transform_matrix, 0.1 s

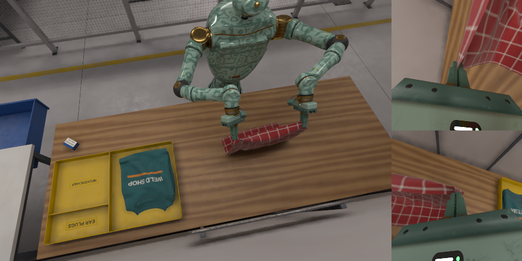R 659 -180 264, 71 1 -70, 35 -87 34, 2. L 659 174 262, 70 -1 -71, -71 0 -70, 2. Base. Camera 991 -414 1137, -42 6 -91, 18 98 -3
right matrix: 0.611 0.350 0.710 0.659 0.488 -0.873 0.010 -0.180 0.623 0.341 -0.704 0.264; gripper: 0.002
left matrix: -0.004 -0.713 0.701 0.659 -1.000 -0.001 -0.007 0.174 0.006 -0.701 -0.713 0.262; gripper: 0.002
base: 0.000 0.000 0.000

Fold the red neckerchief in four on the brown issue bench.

right matrix: 0.595 0.351 0.723 0.681 0.493 -0.870 0.016 -0.180 0.634 0.347 -0.690 0.244; gripper: 0.000
left matrix: -0.004 -0.697 0.717 0.681 -1.000 -0.007 -0.013 0.174 0.014 -0.717 -0.697 0.242; gripper: 0.001
